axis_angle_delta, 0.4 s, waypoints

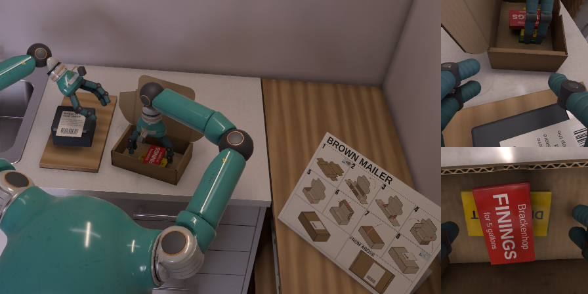R 484 21 959, -1 0 -100, -2 100 0, 107, tips 0 -63 146, 12 61 146, -12 61 147. L 513 216 1048, 3 -79 -62, -100 -4 -1, 64, tips 0 41 146, 12 -40 147, -12 -40 147. Base. Camera -697 -504 2246, 70 18 -69, 34 -94 9

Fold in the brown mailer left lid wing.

right position: 0.0 0.0 -3.1; gripper: 10.7; thumb: 0.0 0.0 0.0; index: 0.0 0.0 0.0; middle: 0.0 0.0 0.0
left position: 3.9 0.0 -0.5; rotation: 0.75 0.37 0.54 0.1; gripper: 5.8; thumb: 0.0 -0.5 0.0; index: 0.0 0.4 0.0; middle: 0.0 0.3 0.0
base: 0.0 0.0 0.0
